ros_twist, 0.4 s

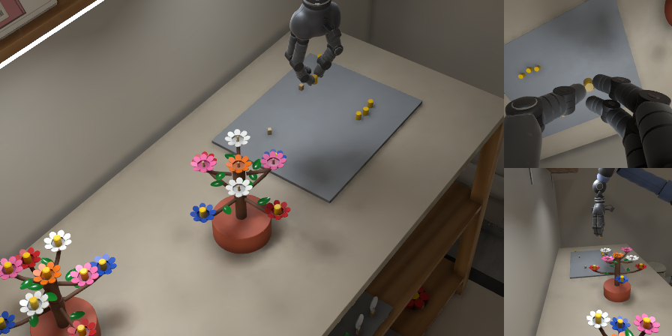R 737 -238 229, 1 1 -100, 69 72 2, 3, tips 0 -14 177, 15 15 179, -15 8 177. Base. Camera 306 1153 1390, 27 -65 -71, -93 -36 -3

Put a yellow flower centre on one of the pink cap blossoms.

twist: {linear: {x: 0.009, y: 0.230, z: 0.070}, angular: {x: 0.00, y: 0.00, z: -0.08}}
gripper: {position: 0.001}
thumb: {thumb_x: 0.000, thumb_y: 0.000, thumb_z: 0.000}
index: {index_x: 0.000, index_y: 0.000, index_z: 0.000}
middle: {middle_x: 0.000, middle_y: 0.000, middle_z: 0.000}
cmd_vel: {linear: {x: 0.000, y: 0.000}, angular: {z: 0.000}}
